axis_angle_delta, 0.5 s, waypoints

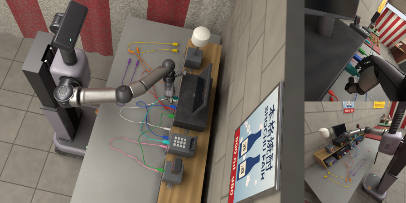R 590 32 223, 28 -1 -96, 0 -100 1, 17, tips 14 19 90, 14 60 91, 5 37 62, -9 34 55. Base. Camera 524 -758 1816, -2 42 -91, 98 20 7

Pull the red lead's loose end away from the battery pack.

position: -1.4 -0.1 0.2; rotation: 0.07 -1.00 0.00 12.6; gripper: 1.7; thumb: 0.0 0.0 0.0; index: 0.0 0.1 0.0; middle: 0.0 0.0 0.0; ring: 0.0 0.0 0.0
base: 0.0 0.0 0.0
